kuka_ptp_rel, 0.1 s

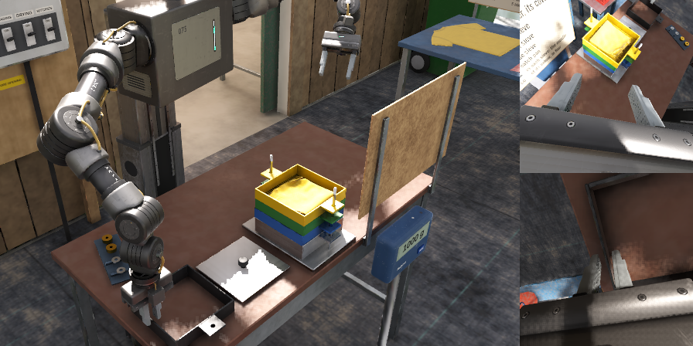R joints 84 62 -123 75 -52 7 -64, 455 -591 52, 0 0 -100, 18 98 0, 18. L joints 108 62 -96 122 -48 19 89, 487 209 399, 20 -67 -71, -96 -28 0, 71. Torso joints 831. Base. Camera 1163 -1184 1049, -47 69 -55, 82 57 1

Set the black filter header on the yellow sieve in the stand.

R: PTP_REL {A1 -1.01, A2 -0.30, A3 0.16, A4 -0.61, A5 0.96, A6 0.01, A7 0.19}
